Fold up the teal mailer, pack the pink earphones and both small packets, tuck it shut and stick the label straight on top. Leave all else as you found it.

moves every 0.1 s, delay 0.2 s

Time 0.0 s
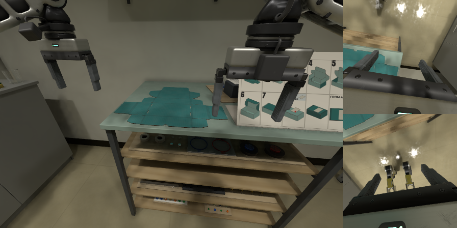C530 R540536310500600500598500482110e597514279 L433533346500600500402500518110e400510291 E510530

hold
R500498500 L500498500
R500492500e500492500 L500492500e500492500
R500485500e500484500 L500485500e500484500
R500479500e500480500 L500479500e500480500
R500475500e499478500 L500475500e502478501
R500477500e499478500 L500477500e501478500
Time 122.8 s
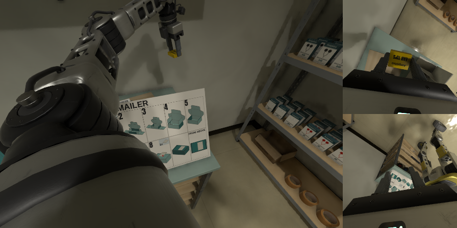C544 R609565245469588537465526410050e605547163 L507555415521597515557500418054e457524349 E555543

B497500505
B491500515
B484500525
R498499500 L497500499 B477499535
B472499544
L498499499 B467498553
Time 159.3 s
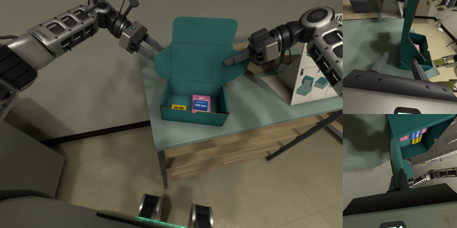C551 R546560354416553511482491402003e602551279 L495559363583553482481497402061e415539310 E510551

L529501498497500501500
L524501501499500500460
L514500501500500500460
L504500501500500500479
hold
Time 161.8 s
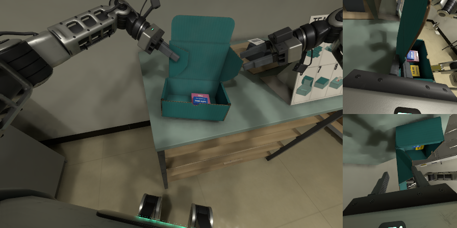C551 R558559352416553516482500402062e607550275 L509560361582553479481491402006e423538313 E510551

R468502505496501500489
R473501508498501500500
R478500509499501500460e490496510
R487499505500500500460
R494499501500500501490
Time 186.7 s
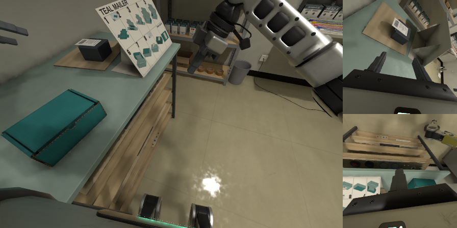C551 R517563346458591499502500400000e582540294 L370548376535558573590458491071e378530270 E510551

B558500500
B561500500
B561500500
B558500500
B553500500
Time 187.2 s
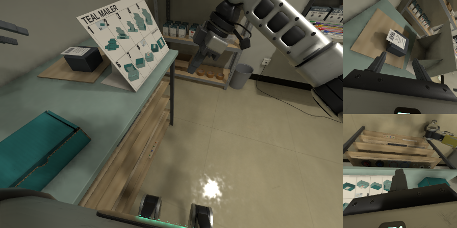C551 R517564346458591499502500400000e582540294 L370548376535559573590458491071e378529270 E510551

B545500501
B535500501
B523500500
B510500500
hold
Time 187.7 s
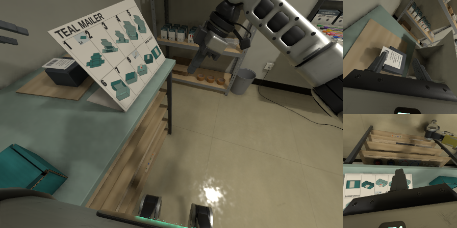C552 R517564346458591499502500400000e582540293 L370549376535559573590458491071e378529270 E510551

hold
hold
hold
hold
hold
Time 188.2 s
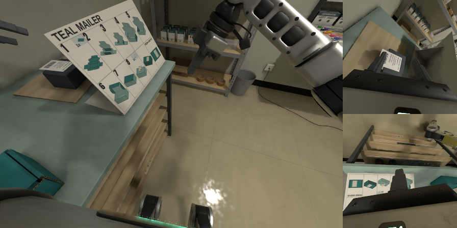C551 R517563346458591499502500400000e582540294 L370548376535559573590458491071e378529270 E510551

L498508503503500499500
L495517506506500497500
L491525509508499496500
L490530510510499495500
L493530507507499494500
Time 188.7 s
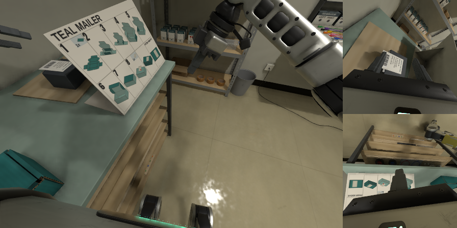C551 R517564346458591499502500400000e582540294 L369553377537554576589455489071e378530270 E510551

L497528504503498492500
L502527501501499491500
L504527499500500491500
L508525498499500494500
L512522497
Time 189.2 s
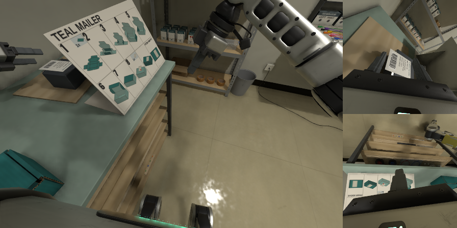C551 R517564346458591499502500400000e582540294 L367570380542541581582444486071e380537273 E510551

L512517498
L510513499
L503502500
L495491501500500500484
L492485502
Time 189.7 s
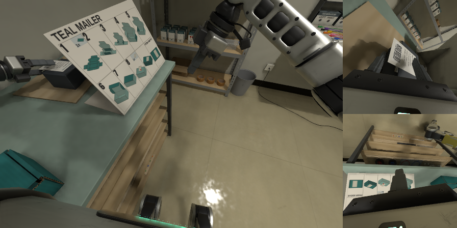C551 R517564346458591499502500400000e582540294 L372579379543540581580441487071e379540272 E510551

L493487502
L496492501
hold
hold
L500500500500500500460
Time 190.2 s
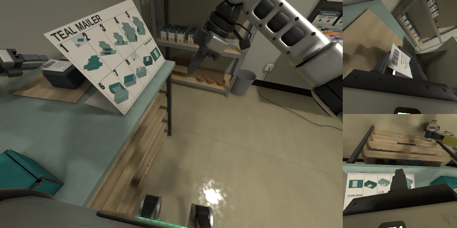C551 R517564346458591499502500400000e582540294 L369573380543540581580441487055e380539273 E510551

L500500500500500500460
L500500500500500500463
hold
L500499500
L500493500
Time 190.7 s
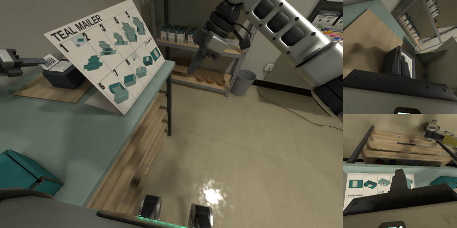C551 R517564346458591499502500400000e582540294 L369573380543540581580441487000e380539273 E510551

L499486499
L499481499
L499478499
L496474500500500502500
L495473501501500504500
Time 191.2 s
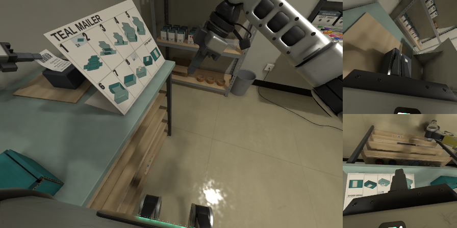C551 R517564346458591499502500400000e582540294 L369567380543540581580441487000e379537272 E510551

L494474500501500505500
L495476497501500504500
L498479494
L500484492
L500489493
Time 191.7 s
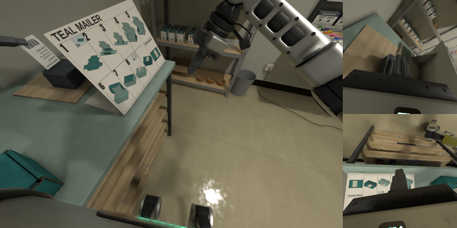C551 R517564346458591499502500400000e582540294 L366553379540542581584447486000e378533271 E510551

L501493496
hold
L500499500
hold
hold
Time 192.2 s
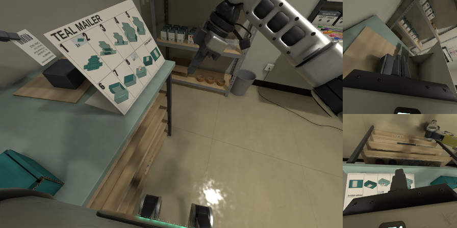C551 R517564346458591499502500400000e582540294 L366549376540542581584447486000e377531267 E510551

hold
hold
L500500499
hold
hold
hold
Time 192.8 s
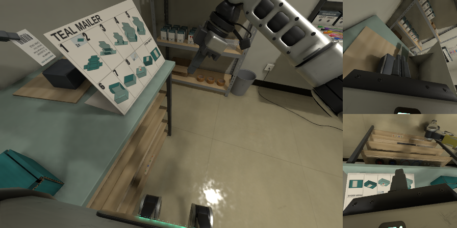C551 R517564346458591499502500400000e582540294 L366548376540542581584447486000e377531267 E510551

B499500502
B498500508
B497500517
B496500526
R499500500 L499500499 B494500535
B493500543
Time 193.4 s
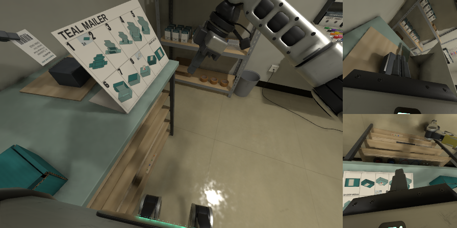C551 R517564346458591499502500400000e582540293 L366548376540542581584447486000e377531268 E510551

B492499550
R499500500 L499500499 B491499557
B489499563
B489500568
B488500572
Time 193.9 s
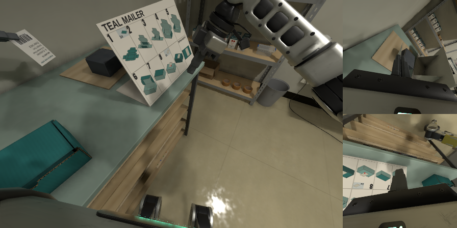C552 R517564346458591499502500400000e583540292 L366548376540542581584447486000e378531270 E510551

L499500500 B488499576
B487499578
B487499579
R499500500 B487499580
B487499579
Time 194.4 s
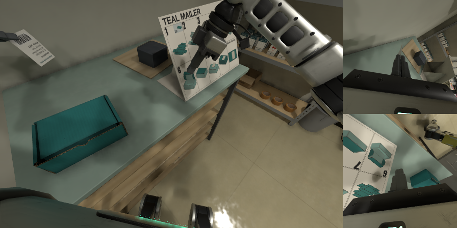C551 R517564346458591499502500400000e584540292 L366548375540542581584447486000e378531271 E510551

B487499577
B488499575
B489499571
R501500500 B489499566
L501500500 B490500561
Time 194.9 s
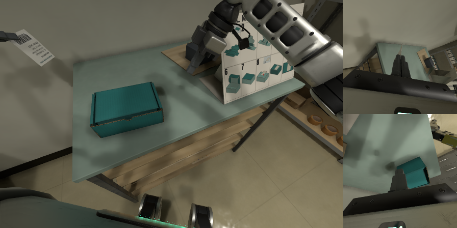C551 R516564346458591499502500400000e583540292 L366548375540542581583447486000e378531271 E510551

B491500555
L501500501 B492500547
R501500500 B493499539
B495500532
L501500501 B497500524
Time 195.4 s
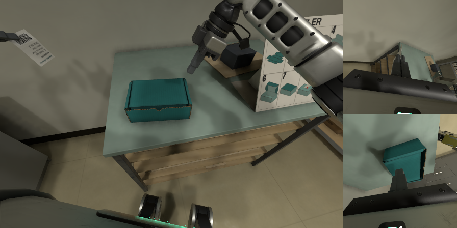C551 R517564346458591499502500400000e583540293 L366548376540542581583447486000e378531269 E510551

B498500514
R501500500 L502500502
R502500500
hold
hold
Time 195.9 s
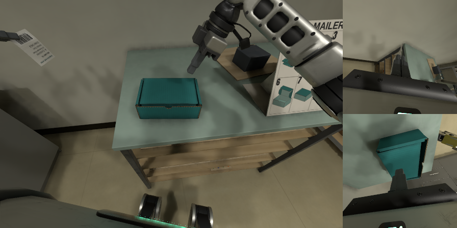C551 R517563346458591499502500400000e581540294 L366548376540542581584447486000e377531267 E510551

hold
L511499496500503500500
L523499492500508500500
L537498486499512500500
L549498482499516499500
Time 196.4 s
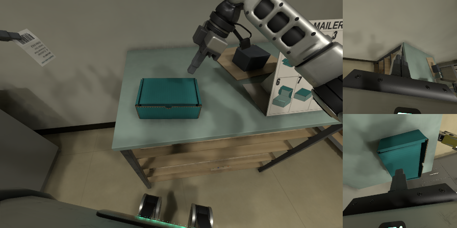C551 R517564346458591499502500400000e582540294 L370548375543542580583447483000e377531266 E510551

L557498478499519499500
L561498476499521499500
L563497475499522499500
L563497475499523499500
L562497476499522499500
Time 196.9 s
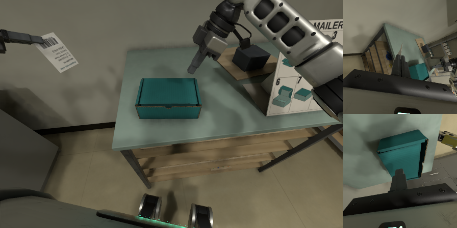C551 R517564346458591499502500400000e582540294 L399547364567543561573445458000e375528260 E510551

L562497476499522499500
L562496475499522499500
L562495474499522499500
L561494473499522499500
L560493473499522499500
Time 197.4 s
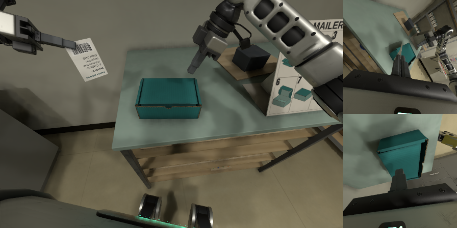C551 R517564346458591499502500400000e582540294 L434545350586542527549444433000e376530263 E510551

L560496475499521499500e512508529
L560500478499520499500e517509534
L560505483500518499500e520511535
L559510487500514500500
L555511490499512500500
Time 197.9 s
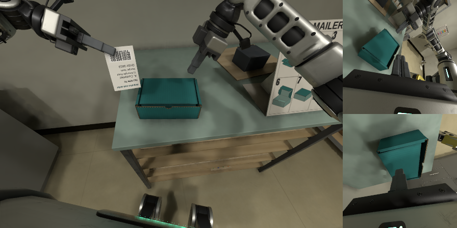C551 R517564346458591499502500400000e582540294 L468544337591541490518442421000e382535278 E510551

L549511493499510499500
L536508496500507499500
L524505497500504500500
L513503498500502500500
L505502500
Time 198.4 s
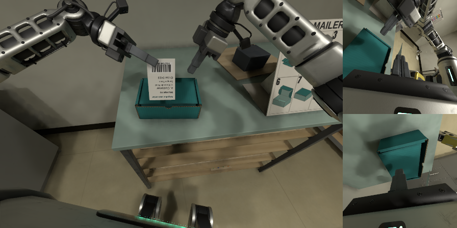C551 R517563346458591499502500400000e582540294 L493549332587541472502441419000e396541296 E510551

L501501500
hold
hold
hold
L504502501504500499500
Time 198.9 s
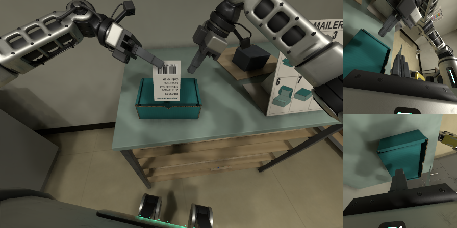C551 R517563346458591499502500400000e582540294 L496549332587541471501441419000e398542298 E510551

L508505502507500499500
L507515510505499499500
L503524520
L500523526500500500500
L500517527
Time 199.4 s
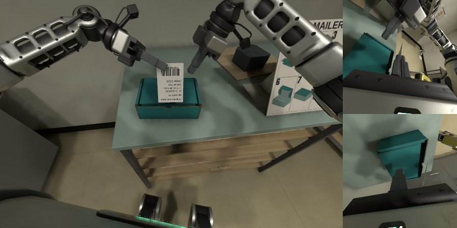C551 R517563346458591499502500400000e582540294 L498554335588541475501447415000e399543299 E510551

L500516524
L500518521
L500521517
L500523513
L500522508
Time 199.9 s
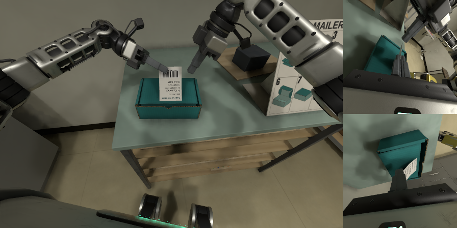C551 R517563346458591499502500400000e582540294 L498565348588541474500447415000e408548304 E510551

L501518505
L500511503
hold
hold
hold
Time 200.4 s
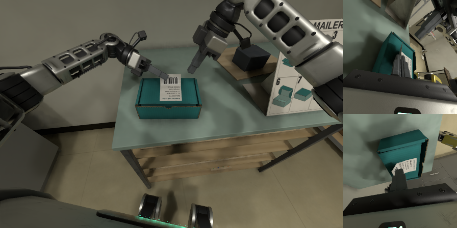C551 R517563346458591499502500400000e582540294 L498574352587541474500447415000e412551305 E510551

hold
hold
L500499501
hold
hold
hold
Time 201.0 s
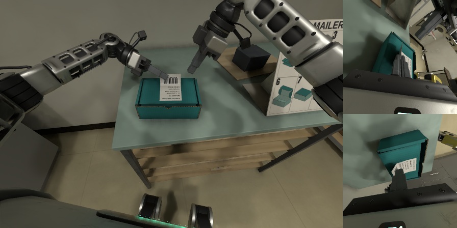C551 R517563346458591499502500400000e582540294 L498574352587541475501447415000e412551305 E510551

R494504495
R487508490
R478513484
R472516479500501500500
R470519478500501501500
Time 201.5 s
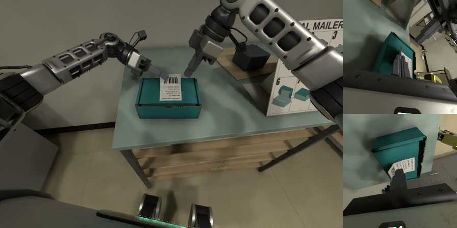C551 R513566343458591499502500400000e581541293 L498573352587541475500447415000e412551305 E510551

R473520481
R481520489
R488517496
R495514499
R499512500 L500500500500500500514
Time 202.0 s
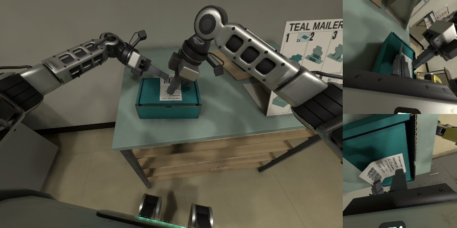C551 R500576334458591499501500400000e578549293 L498573352587541475500447415000e412551305 E510551

R501507501 L500500500500500500508
hold
hold
L500500501500500500508
L500494504
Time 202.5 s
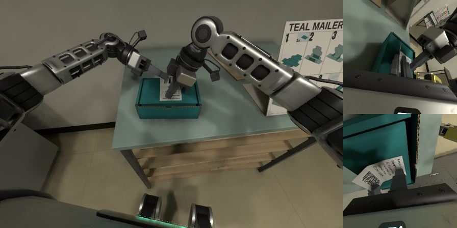C551 R499579334457590500501500400000e577551292 L498573352587541475500447415006e412551305 E510551

R501503501 L500487508500500500511
R501499503 L494484510
R501495507 L486483509500500500515
R500493518 L477479508e492485500
R499496526 L470476507500500500513
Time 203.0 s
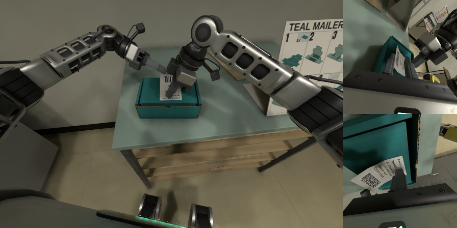C551 R499579335457591499501500400000e577551292 L496568355587541475500447415039e413549306 E510551

R500504520 L468477508
R500509510 L470479508500500500506
R501507503 L477483505
R500504501 L483489504
R500499503 L491495503
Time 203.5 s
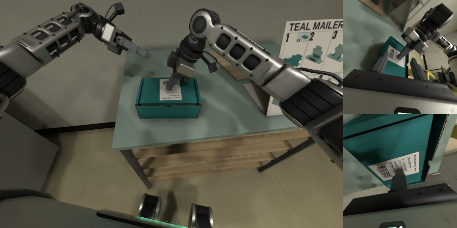C551 R499579344457590499501500400000e572548295 L481556359588541475501447415059e409542306 E510551

R500494507
R500492516
R500495523
R499504519
R500512511
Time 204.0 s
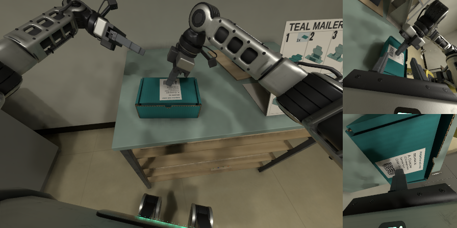C551 R499577349458591499501500400000e569546296 L477554360587541475501447415059e408540306 E510551

R500509504
R500504501
R500497501
R502488501500501500514
R511477496500501500513e514488500
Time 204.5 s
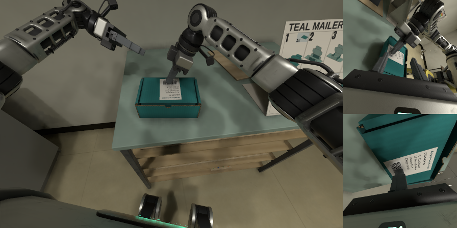C551 R499579353457590499501500400000e564544297 L478554360587541475501447415059e408540306 E510551

R522472490500500500533
R532474486
R538478484500500500538
R539480483
R535481483500500500509
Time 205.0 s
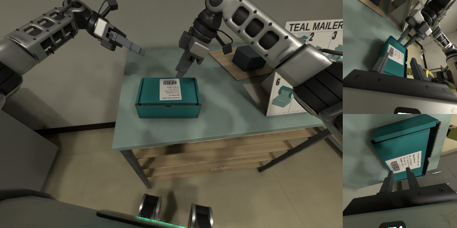C551 R510567348457590500501500400048e574541296 L478554360587541475500447415059e408540306 E510551

R526485487
R517491492
R509495496
R504498498
R502500499
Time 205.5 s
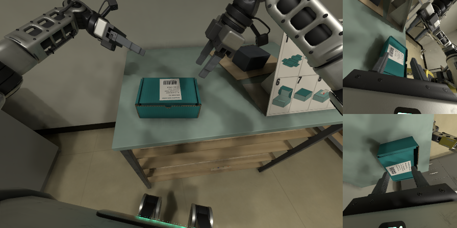C551 R524559342457590501500501400060e588540291 L478554360587541475500447415059e408540306 E510551

hold
hold
hold
hold
hold
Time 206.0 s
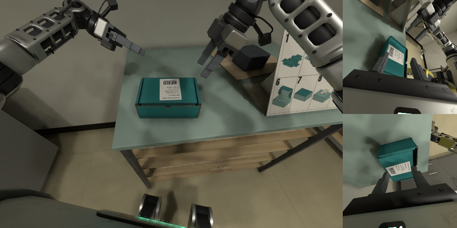C551 R525558341457590500501500400060e589540290 L478554360587541475501447415059e408540306 E510551

hold
hold
hold
hold
